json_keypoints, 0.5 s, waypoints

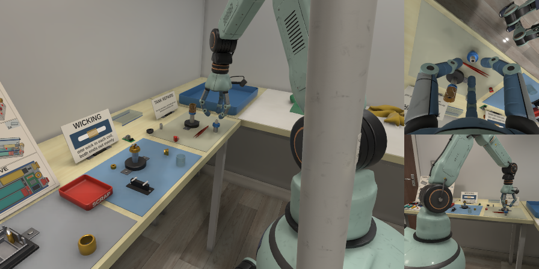R 410 -211 77, 0 1 -100, -35 94 1, 40, tips 0 -28 146, 24 14 146, -24 14 146. Base. Camera -125 475 407, 59 -68 -44, -73 -68 6
{"arm": {"points": [409.6, -212.0, 196.7, 420.0, -239.1, 76.5, 399.3, -183.1, 77.0], "thumb": [0.0, -27.9, 146.3], "index": [24.4, 13.9, 146.4], "middle": [-23.9, 13.8, 146.5]}, "base": [0.0, 0.0, 0.000]}

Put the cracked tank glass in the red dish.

{"arm": {"points": [492.9, -189.4, 234.8, 503.4, -216.5, 114.6, 482.6, -160.4, 115.0], "thumb": [0.0, -28.1, 146.4], "index": [24.0, 14.0, 146.5], "middle": [-23.9, 13.9, 146.4]}, "base": [0.2, 0.2, 0.000]}
